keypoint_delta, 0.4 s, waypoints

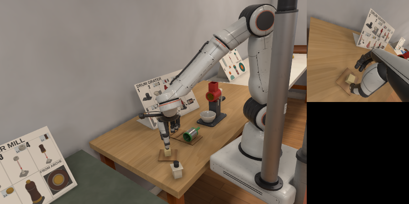R -3 571 902, 0 100 0, -5 0 100, 57, tips 21 26 176, 33 105 178, 9 105 178, -14 58 93, -30 55 85. Base. Camera 1480, -4 37 93, 99 11 0

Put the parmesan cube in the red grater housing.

R500536500499499510500499490t500504500i500494500m500493500r500500500l500500499 B500500500
